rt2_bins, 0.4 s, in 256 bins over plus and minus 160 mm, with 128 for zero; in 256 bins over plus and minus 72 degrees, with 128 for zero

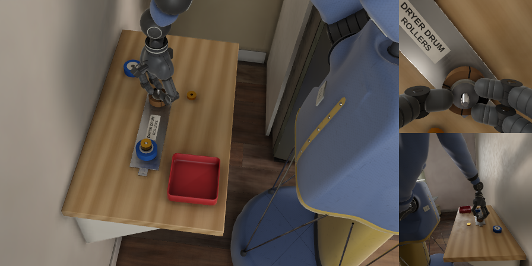R 607 -66 44, 0 0 -100, 74 -67 0, 21, tips 0 -25 158, 15 19 161, -15 17 160. Base. Camera 436 722 968, 3 -59 -81, -99 -13 6

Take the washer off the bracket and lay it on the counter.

0 128 128 134 128 128 128 246 128 128 128 128 127 127 128 127 128 128 128 128
